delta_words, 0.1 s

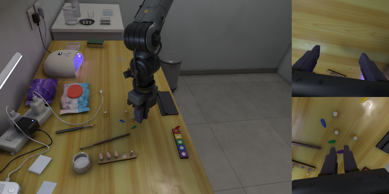R 18 492 496, 0 100 0, 66 0 75, 19. L 71 424 51, -12 99 -2, 16 0 -99, 94. Base. Camera 540, 4 63 78, 100 -7 0

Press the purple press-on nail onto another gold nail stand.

R left 26 up 1 away 21 cw 8 close 6 L right 0 B500500500
